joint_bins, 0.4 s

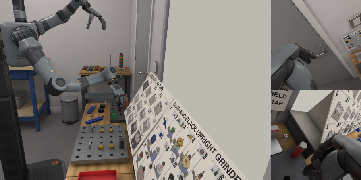R joints 21 31 -30 90 1 -104 105, 563 -338 925, 0 -2 -100, 18 -98 2, 16, tips 17 31 123, 25 64 125, 6 64 124, -14 42 57. L joints 101 57 -54 96 -100 99 -121, 512 32 1384, 0 0 -100, -100 0 0, 96, tips 17 13 122, 29 -106 123, 6 -107 125, -18 -107 121. Torso joints 778. Base. Camera 160 -1385 1412, 41 85 -32, 91 -42 4

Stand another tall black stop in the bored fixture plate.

100 156 162 137 139 136 125 4 128 128 128 128 128 128 128 128 128 128 128 128 129 128 128 127 128 128 128 255 128 128 128 128 128 128 128 128 128 128 128 128 127 128 128 128
